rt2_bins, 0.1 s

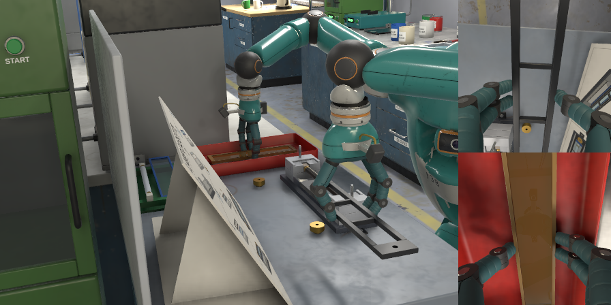R 332 -483 841, 1 0 -100, -33 -94 0, 49, tips 0 -33 145, 12 33 147, -12 33 146. L 569 115 944, -1 1 -100, 94 -33 -1, 50, tips 0 33 145, 12 -34 146, -12 -34 146. Base. Camera 1183 711 1334, -52 -79 -32, -83 56 -6

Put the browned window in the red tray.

0 128 128 128 128 128 127 185 128 122 130 128 133 129 128 133 129 128 128 128 128 128 128 184 128 128 128 128 128 128 128 128 128 128 128 128
